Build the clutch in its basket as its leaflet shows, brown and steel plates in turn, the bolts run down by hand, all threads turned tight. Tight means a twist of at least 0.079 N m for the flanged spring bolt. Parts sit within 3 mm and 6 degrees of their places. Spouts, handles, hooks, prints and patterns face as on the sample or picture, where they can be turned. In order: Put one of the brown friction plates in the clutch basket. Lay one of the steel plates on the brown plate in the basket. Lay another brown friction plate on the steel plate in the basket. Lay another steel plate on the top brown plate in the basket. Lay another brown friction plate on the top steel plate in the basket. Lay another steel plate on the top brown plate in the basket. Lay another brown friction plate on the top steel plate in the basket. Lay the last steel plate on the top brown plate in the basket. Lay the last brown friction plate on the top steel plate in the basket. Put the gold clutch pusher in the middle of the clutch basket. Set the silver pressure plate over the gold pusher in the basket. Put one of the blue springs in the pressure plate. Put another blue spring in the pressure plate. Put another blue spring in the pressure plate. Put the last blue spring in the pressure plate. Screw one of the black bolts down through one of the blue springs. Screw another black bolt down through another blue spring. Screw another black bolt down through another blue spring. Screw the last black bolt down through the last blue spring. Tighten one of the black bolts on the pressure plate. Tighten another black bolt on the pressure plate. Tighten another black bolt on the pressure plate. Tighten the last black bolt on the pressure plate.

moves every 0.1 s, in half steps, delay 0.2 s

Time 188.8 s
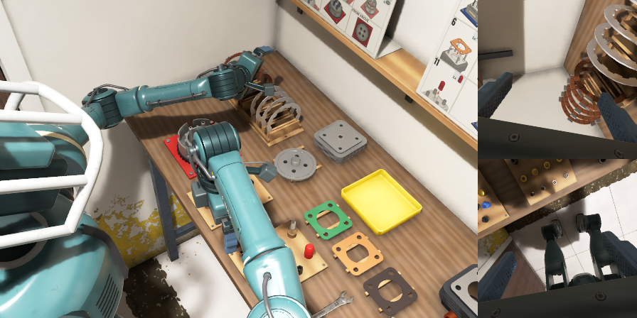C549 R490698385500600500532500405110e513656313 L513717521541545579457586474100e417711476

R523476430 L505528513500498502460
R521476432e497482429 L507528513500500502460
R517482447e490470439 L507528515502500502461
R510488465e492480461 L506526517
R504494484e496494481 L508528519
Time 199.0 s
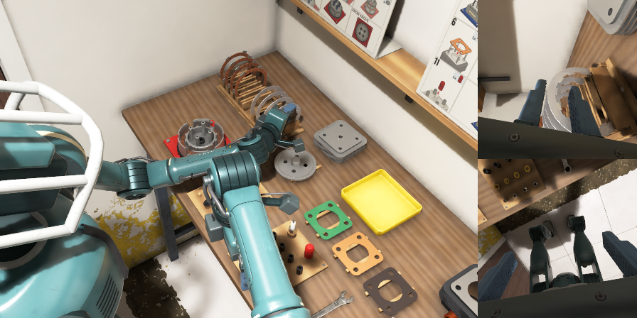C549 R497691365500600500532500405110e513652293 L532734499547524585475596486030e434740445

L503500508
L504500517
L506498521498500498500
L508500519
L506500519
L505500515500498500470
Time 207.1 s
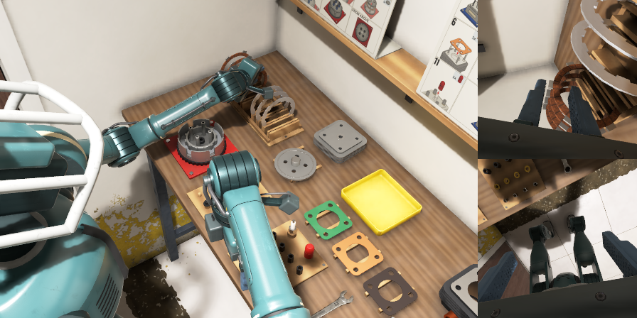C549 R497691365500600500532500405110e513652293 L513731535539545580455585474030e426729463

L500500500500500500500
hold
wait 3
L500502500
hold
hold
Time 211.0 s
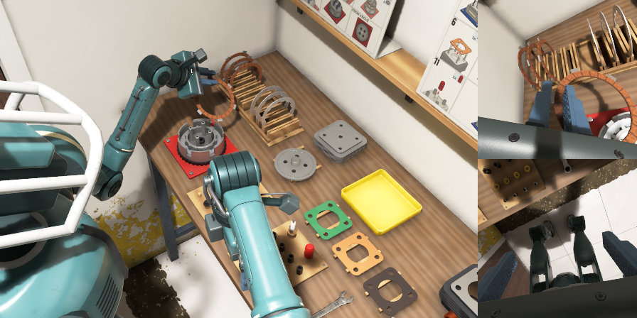C549 R497691365500600500532500405110e513652293 L481720515560557556522556420016e414744449

L463540464465486464500e499532428
L465542464465486466500e499528426
L467544469467488469500e499522428
L471542473473490471500e499518434
L482544482482494480500e495514447
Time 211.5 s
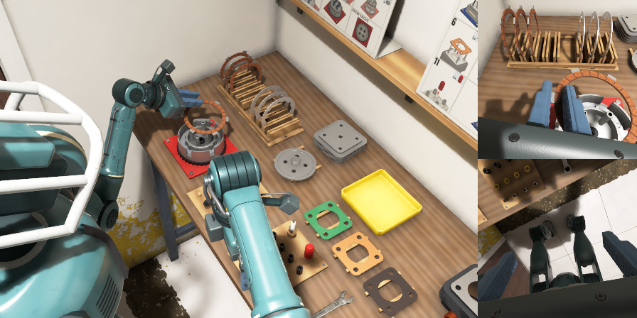C549 R497691365500600500532500405110e513652293 L471730506572551546545516412016e412753430

L493544491
L498540498
L500532500
L500518500
L500506500
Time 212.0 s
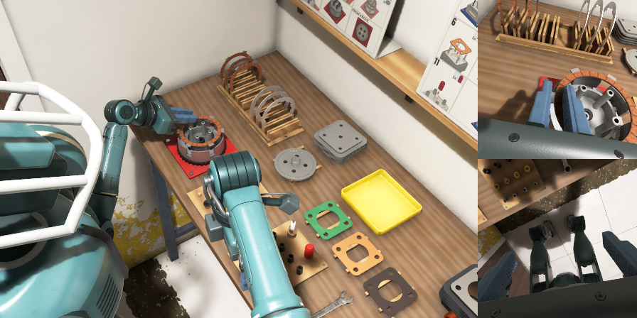C549 R497691365500600500532500405110e513652293 L468742503576547544549501413016e411756417

hold
hold
L500502500
L498506500
L498508500
L500506500
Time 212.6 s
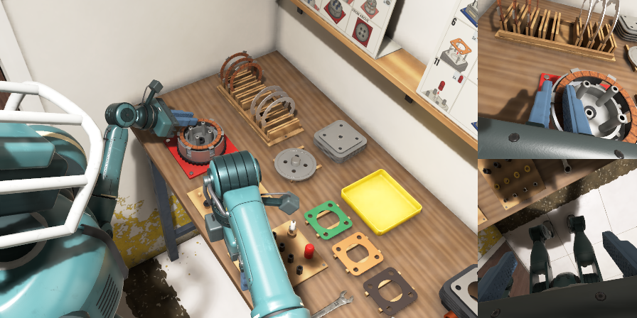C549 R497691365500600500532500405110e513652293 L468744503576548544549501413016e411756416

L500504500
L500504500500500500510
L500502500500500500505
hold
hold
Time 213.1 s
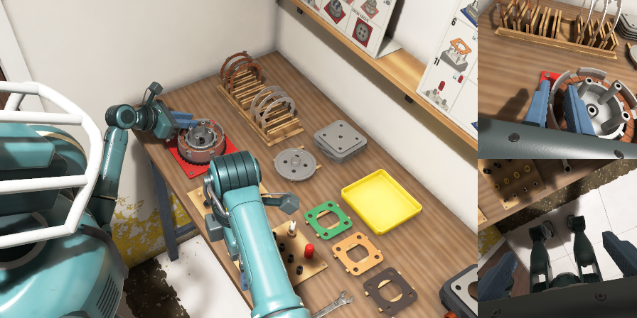C549 R497691365500600500532500405110e513652293 L468745503576548544549501413025e410757415

hold
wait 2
L500484500
L502466500500500500509
L510448497508500505500
L521436494515502512500
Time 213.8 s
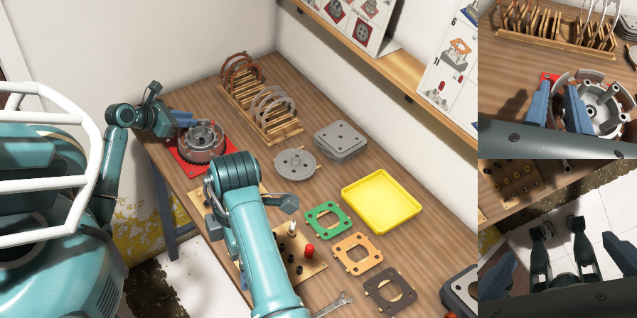C549 R497691365500600500532500405110e513652293 L468743503576548544549501413021e411756416

L537432488526506523500
L552434483537506530500
L558438482541506532500e514486544
L558442482541508532500
L558452482541508532500
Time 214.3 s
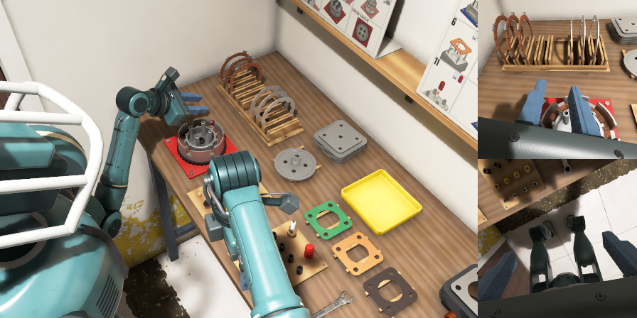C549 R497691365500600500532500405110e513652293 L477726500569550552543530415030e415754425

L558464480541508532500
L560476480543508532500
L560484480543508532500e511486531
L558496480541506532500e509486527
L558502480541506532500e512486521
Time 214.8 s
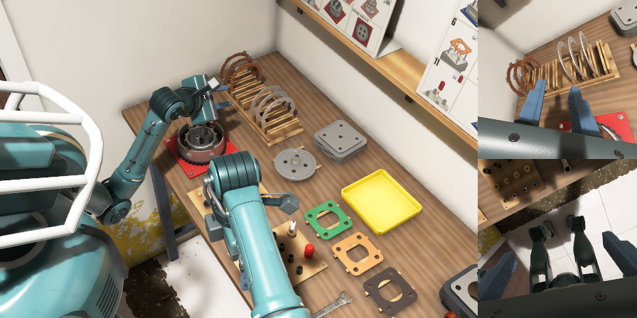C549 R497691364500600500532500405110e513652293 L495716494557545569519574435030e420749437

L561506478541508532500e514486518
L562506480541508532500e518486516
L564510484541508532500e522486516
L563514490539508532500e525484515
L560524506532506525500e521486512
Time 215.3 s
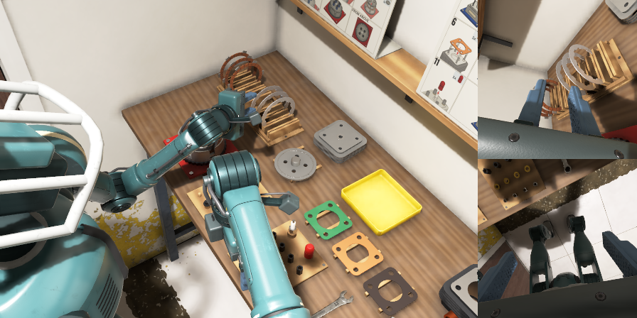C549 R497691365500600500532500405110e513652293 L511717489549532581490594468030e425745442

L552532523522504516500e517488512
L542540538511502509500e511490511
L534542546504502504500
L529540549
L525538547
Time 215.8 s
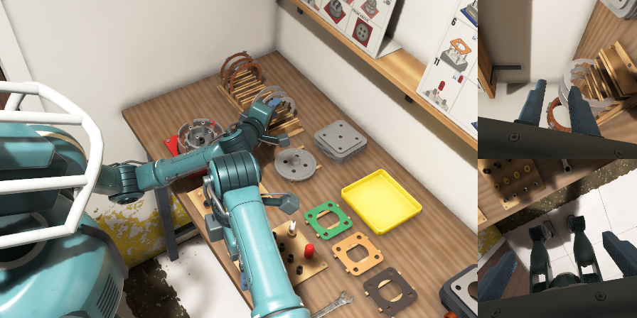C549 R497691365500600500532500405110e513652293 L524726496547524585475596487030e429742445

L520530538
L514522525
L507512513
hold
L500500500
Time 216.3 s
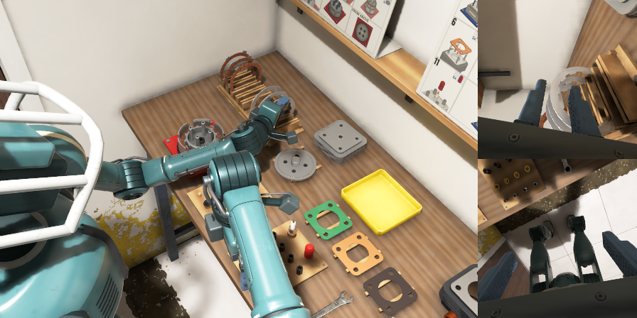C549 R497691365500600500532500405110e513652293 L529733504547525585475596486030e432740446

hold
L500500502
L503500506
L505502515
L506502519
L508504519498498500500
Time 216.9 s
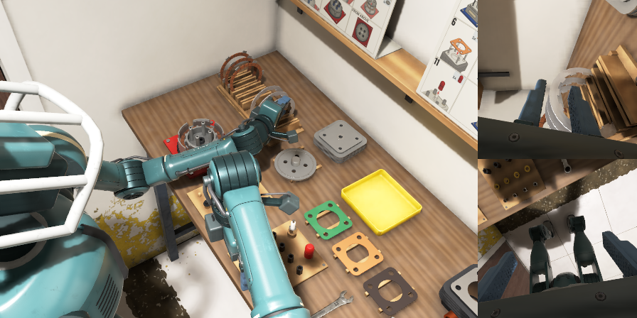C549 R497691365500600500532500405110e513652293 L529733505547525585475596486030e432740446

L508502517
L507502515500500498470
L501502508500500500500
L500500504
hold
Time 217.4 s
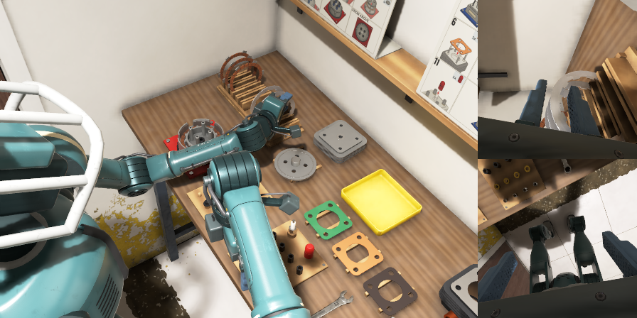C549 R497691365500600500532500405110e513652293 L531734510547525585476596486024e434738447

hold
hold
L500496498
L500484498
L498468498e501492512
L492448497e500488516
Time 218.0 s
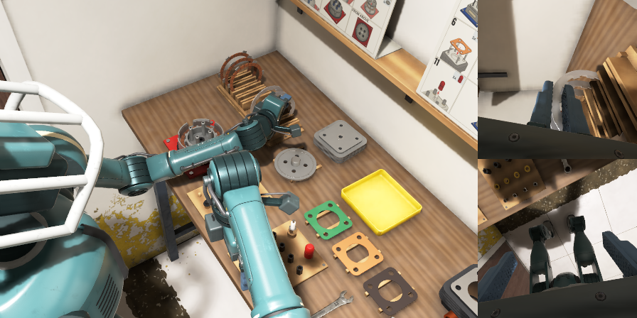C549 R497691365500600500532500405110e513652293 L531734510547525585475596485013e434738447

L485436492e499490514
L466428482e487496511
L446430472498498498500e475504512
L428444473487498489500
L420464476476496479500
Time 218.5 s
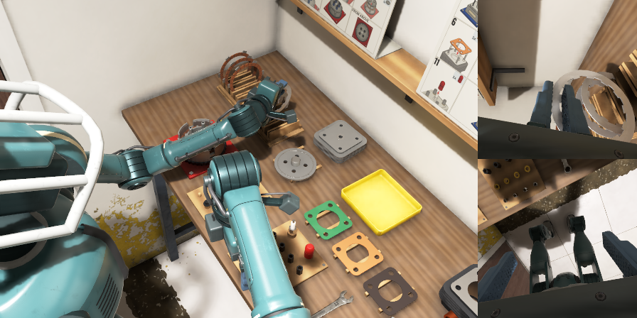C549 R497691365500600500532500405110e513652293 L524716506547525585476596485013e432736451

L423488486467494473500
L430510495461492468500e466526480
L436520500457492466500e466526476
L440524500457492466500e471526471
L440524500457492468500e475526467
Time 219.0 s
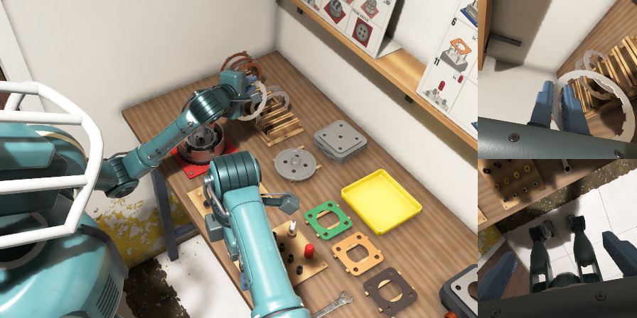C549 R497691365500600500532500405110e513652293 L506713503551537578498591459013e424742449

L440524500457492468500e477524466
L442526498457492466500e478524462
L442530498459492466500e478524458
L442534498459492468500e478522456
L442538498457492468500e481520454
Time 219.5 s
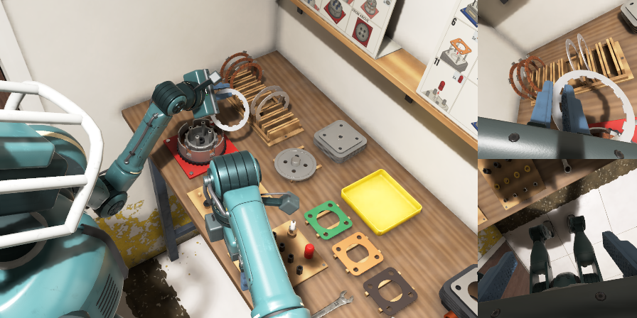C549 R497691365500600500532500405110e513652293 L490719502560548564527563428013e417748440

L442542498457492466500e481520452
L444544498459494466500e481518452
L446544499461494468500
L452546499465494472500
L468548499476496481500
